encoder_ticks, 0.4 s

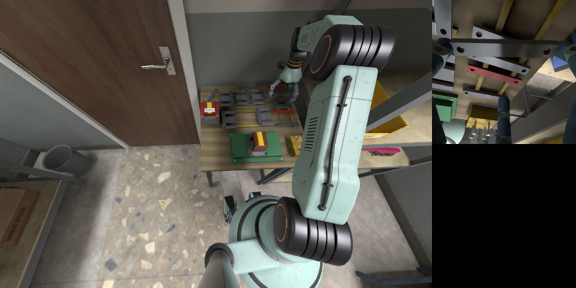R joints 19 46 66 -5 70 87, 530 -223 917, -20 -6 -98, -23 -97 11, 111, tips 0 -70 147, 58 37 147, -45 26 148. Torso joints 265. Base. Camera 33 202 1492, 42 -6 -91, -13 -99 0
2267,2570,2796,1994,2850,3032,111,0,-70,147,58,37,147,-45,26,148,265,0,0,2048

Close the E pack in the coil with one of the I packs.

2257,2461,2984,1954,2746,2874,96,0,-59,148,48,23,148,-45,26,148,265,0,0,2048
